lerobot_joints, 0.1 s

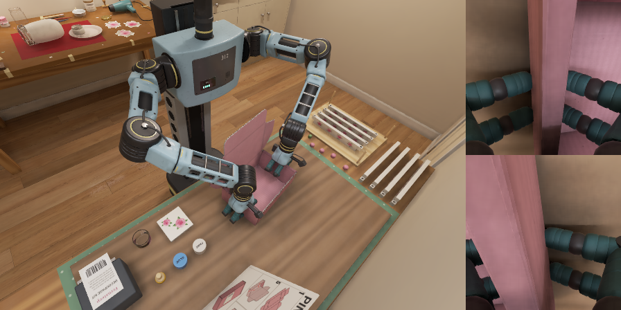R joints 93 38 -115 88 -87 66 -43, 507 -192 4, 0 1 -100, 4 -100 -1, 3, tips 18 -12 107, 19 7 105, -19 11 106, -19 -8 106. L joints 101 20 -123 92 -77 52 -16, 473 39 20, 3 -16 -99, 15 -98 16, 20, tips 19 21 109, 19 -15 106, -19 -15 107, -19 20 109. Torso joints 619. Base. Camera 741 -486 782, -45 45 -77, 65 76 6
{"right_j1.pos": 92.6, "right_j2.pos": 38.1, "right_j3.pos": -115.5, "right_j4.pos": 88.2, "right_j5.pos": -86.7, "right_j6.pos": 65.9, "right_j7.pos": -43.2, "right_grip.pos": 2, "right_thumb_x.pos": 18.5, "right_thumb_y.pos": -12.4, "right_thumb_z.pos": 106.5, "right_index_x.pos": 18.6, "right_index_y.pos": 6.6, "right_index_z.pos": 104.8, "right_middle_x.pos": -18.6, "right_middle_y.pos": 10.6, "right_middle_z.pos": 105.7, "right_ring_x.pos": -18.6, "right_ring_y.pos": -8.2, "right_ring_z.pos": 105.9, "left_j1.pos": 100.5, "left_j2.pos": 20.4, "left_j3.pos": -122.8, "left_j4.pos": 92.4, "left_j5.pos": -77.5, "left_j6.pos": 52.1, "left_j7.pos": -16.0, "left_grip.pos": 18, "left_thumb_x.pos": 18.6, "left_thumb_y.pos": 20.7, "left_thumb_z.pos": 108.7, "left_index_x.pos": 18.6, "left_index_y.pos": -15.2, "left_index_z.pos": 106.1, "left_middle_x.pos": -18.6, "left_middle_y.pos": -15.3, "left_middle_z.pos": 106.7, "left_ring_x.pos": -18.6, "left_ring_y.pos": 20.3, "left_ring_z.pos": 109.5, "t1.pos": 619.4, "forward.pos": 0.0, "left.pos": 0.0, "turn_left.pos": 0.0}

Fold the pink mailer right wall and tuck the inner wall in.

{"right_j1.pos": 91.8, "right_j2.pos": 37.7, "right_j3.pos": -116.1, "right_j4.pos": 87.8, "right_j5.pos": -87.6, "right_j6.pos": 65.0, "right_j7.pos": -42.2, "right_grip.pos": 0, "right_thumb_x.pos": 18.5, "right_thumb_y.pos": -1.3, "right_thumb_z.pos": 98.7, "right_index_x.pos": 18.6, "right_index_y.pos": -5.2, "right_index_z.pos": 94.0, "right_middle_x.pos": -18.6, "right_middle_y.pos": -5.8, "right_middle_z.pos": 92.7, "right_ring_x.pos": -18.6, "right_ring_y.pos": 5.7, "right_ring_z.pos": 93.5, "left_j1.pos": 100.6, "left_j2.pos": 20.9, "left_j3.pos": -122.7, "left_j4.pos": 92.5, "left_j5.pos": -77.3, "left_j6.pos": 52.2, "left_j7.pos": -16.4, "left_grip.pos": 1, "left_thumb_x.pos": 18.5, "left_thumb_y.pos": 10.4, "left_thumb_z.pos": 104.2, "left_index_x.pos": 18.6, "left_index_y.pos": -5.8, "left_index_z.pos": 100.7, "left_middle_x.pos": -18.6, "left_middle_y.pos": -5.7, "left_middle_z.pos": 101.1, "left_ring_x.pos": -18.6, "left_ring_y.pos": 5.1, "left_ring_z.pos": 100.6, "t1.pos": 618.7, "forward.pos": 0.0, "left.pos": 0.0, "turn_left.pos": 0.0}
